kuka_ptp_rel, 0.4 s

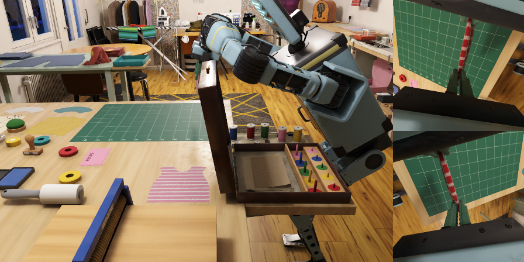R joints 147 17 -83 86 92 -98 -21, 565 -48 186, 33 -1 -94, 94 0 33, 6. L joints 145 20 -81 89 91 -99 -21, 560 61 185, 33 -1 -94, -94 0 -33, 6. Torso joints 295. Base. Camera 530 1404 523, 3 -92 -40, -100 -2 -3

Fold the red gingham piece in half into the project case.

R: PTP_REL {A1 0.24, A2 -0.09, A3 0.10, A4 0.27, A5 -0.08, A6 -0.13, A7 0.27}
R: GRIP(4.2)
L: PTP_REL {A1 0.16, A2 0.24, A3 0.11, A4 0.44, A5 -0.15, A6 -0.01, A7 0.08}
L: GRIP(5.2)
SET_base({forward -0.3, left 0.2, turn_left 0.00})
